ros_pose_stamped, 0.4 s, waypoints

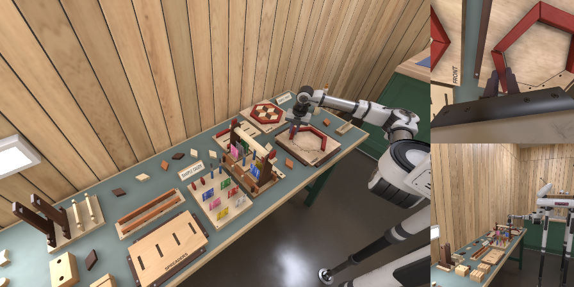R 694 -200 55, 0 0 -100, -87 -49 0, 17. Base. Camera 258 570 809, 58 -37 -72, -57 -82 -4
pose: {position: {x: 0.6935, y: -0.2004, z: 0.0549}, orientation: {x: 0.864, y: -0.504, z: 0.001, w: 0.000}}
gripper: {position: 0.0169}
base: {forward: 0.0000, left: 0.0000, turn_left: 0.000}

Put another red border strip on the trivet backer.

pose: {position: {x: 0.6919, y: -0.2010, z: 0.0440}, orientation: {x: 0.864, y: -0.504, z: 0.001, w: 0.000}}
gripper: {position: 0.0099}
base: {forward: -0.0001, left: 0.0001, turn_left: 0.000}
